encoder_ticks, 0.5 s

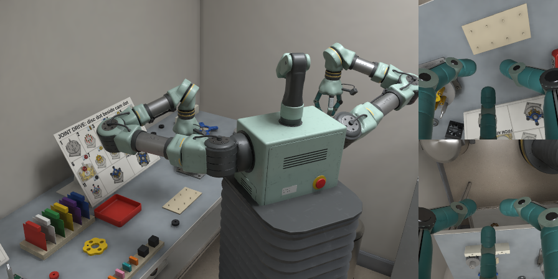R joints 128 77 -103 123 -120 134 88, 332 -392 270, 0 0 -100, 0 100 0, 30, tips 0 -23 147, 20 11 146, -20 12 146. L joints 85 46 -66 132 -131 137 173, 361 196 199, 0 0 -100, -74 67 0, 31, tips 0 23 147, 20 -12 147, -20 -12 146. Torso joints 337. Base. Camera -958 698 1004, 81 -36 -47, -40 -92 1
3505,2930,876,3449,687,3572,3047,30,0,-23,147,20,11,146,-20,12,146,3011,2566,1295,3549,553,3608,4016,31,0,23,147,20,-12,147,-20,-12,146,337,0,0,2048

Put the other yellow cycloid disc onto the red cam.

3505,2929,877,3452,688,3573,3050,30,0,-23,146,20,11,146,-20,12,146,3010,2568,1296,3550,554,3607,4015,31,0,23,147,20,-12,147,-20,-11,146,337,78,-81,2247
